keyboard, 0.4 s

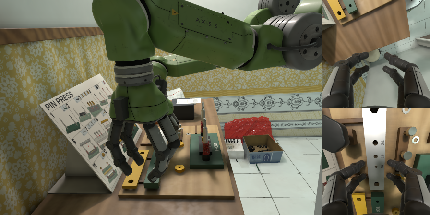R -26 385 837, 0 100 0, 99 0 -12, 51, tips 18 -34 147, 18 34 147, -18 34 147, -18 -34 146. L -47 225 375, 0 100 0, 87 0 -50, 34, tips 18 25 146, 18 -25 147, -18 -25 146, -18 25 146. Base. Camera 420, -3 31 95, 100 9 0

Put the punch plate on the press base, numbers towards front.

R> f1 x3 thumb 0 3 0 index 0 -3 0 middle 0 -3 0 ring 0 2 1
